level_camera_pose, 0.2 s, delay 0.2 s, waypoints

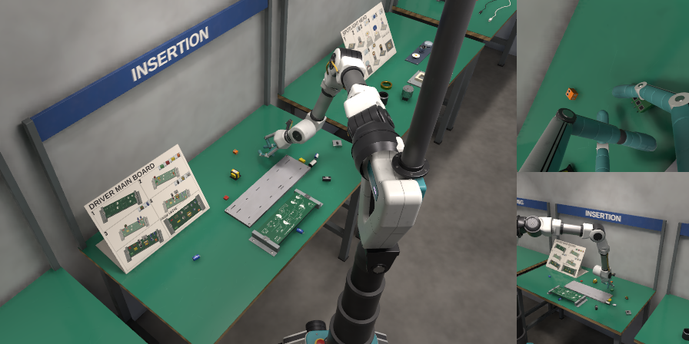R 11 1458 1586, -56 69 45, 54 72 -44, 49, tips 0 53 154, 18 10 200, -18 10 200. Base. Camera 1513, 0 71 70, 100 0 0
R503864647444569545554572456049t500500500i500500500m500500500 B500500500

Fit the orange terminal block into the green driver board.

R492853647445570546554572456049
